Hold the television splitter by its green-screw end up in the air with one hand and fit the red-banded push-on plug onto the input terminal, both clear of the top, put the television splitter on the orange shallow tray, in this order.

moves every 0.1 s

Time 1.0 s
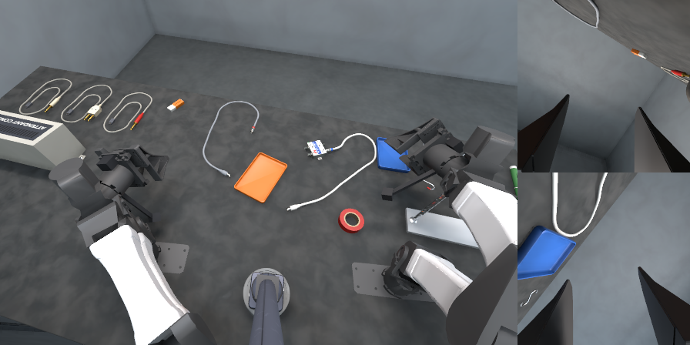C556 R588630356493540591426436522075 L433631350524518595407532518075

R500500500500500500488 L500500500500500500460
R497497501498498499500 L504497503498501501460
R493492503495496496500 L510492507494502503466
R487488507491492493500 L518488514489503505500
R481488510487489491500 L526488520484504508500
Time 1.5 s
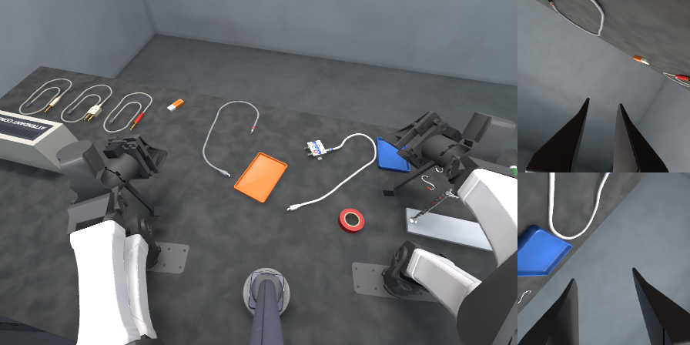C556 R584627358488548587421443521063 L438628353526529592406530517032

R476493512484486489500 L535493525480505510500
R473499513482485488500 L540499528477506512500
R472504513481484487500 L544504529476507513500
R471506513481484487500 L545507530476507513500
R470509513481483487500 L546512529475507513500
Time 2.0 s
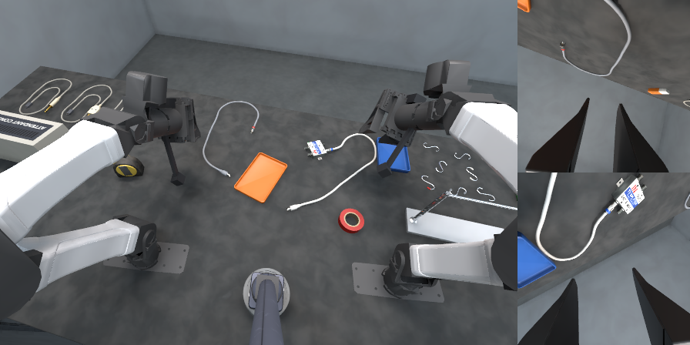C556 R571627365481575564407466512063 L458627368525566571403517518032

R470511513481484487500 L545517527474507512500
R470515513480484486500 L544519526474507512500
R471517513480484487500 L541521526475506512500
R471520512480483487500 L541523526475506512500
R471522512480483487500 L541526525475507512500
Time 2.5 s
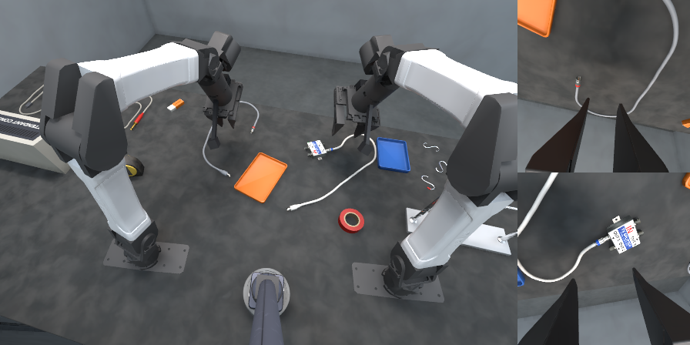C556 R557634372487594531401488493063 L480636382515592537403506524032

R473524510482484487500 L537527521477506511500
R478524509484486489500 L529526516480505510500
R484521505487489491500 L520523509484504508500
R488518504491492494500 L515519505489503505500
R492513502495496496500 L509513502493502503500
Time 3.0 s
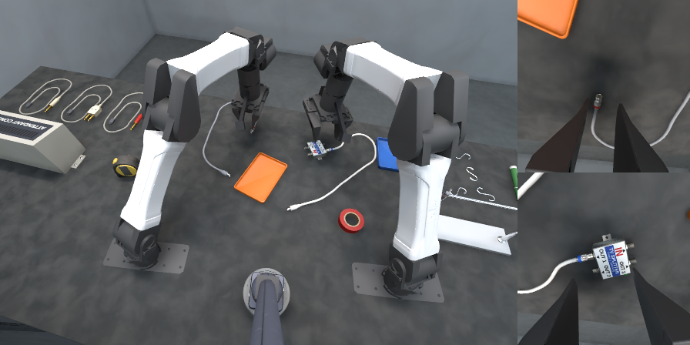C556 R548644375497600508403500475063 L492645389505599511405501530032

R496507501498498498500
R499503501499499499500
hold
hold
R498503502 L502503501
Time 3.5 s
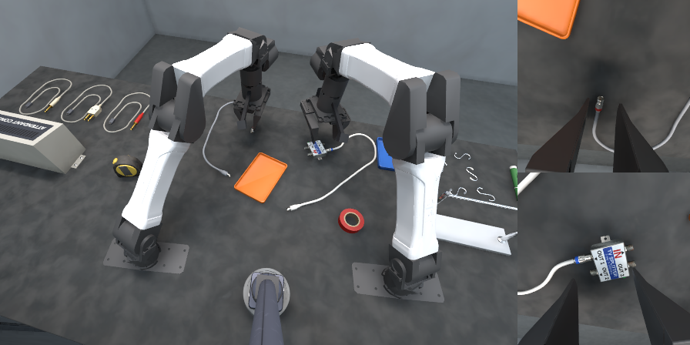C556 R547645376498600507403500474063 L492646390504599510405501530032

R497505506 L504505505
R496509509499499499500 L506509509
R494512512498499499500 L506512513501500500500
R492516513497499499500 L505515514501500501500
R492519514497498498500 L504518515502499501500
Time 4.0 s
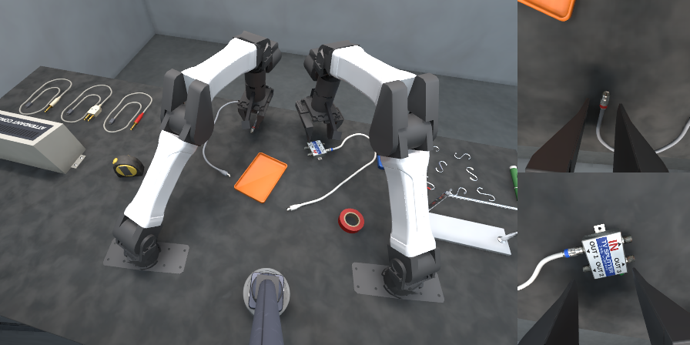C556 R544650381499600504404500473063 L494651396503599511405500530032

R494521511496498498500 L503520515502499501500
R495520508497498499500 L501520511501498501500
R497517505498498499500 L500517507501499501500
R498513503 L499513504501499501500
R498509501499499499500 L498510502
